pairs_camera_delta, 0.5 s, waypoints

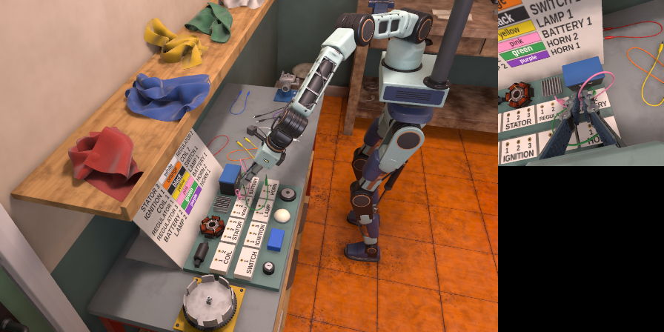R -8 40 1220, -46 57 68, 25 -65 72, 8. Base. Camera 1721, -3 -75 -66

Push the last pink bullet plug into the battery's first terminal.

position x=-4 y=+3 z=+5 grip=-8 | base forward=+0 left=+0 turn_left=+0.0
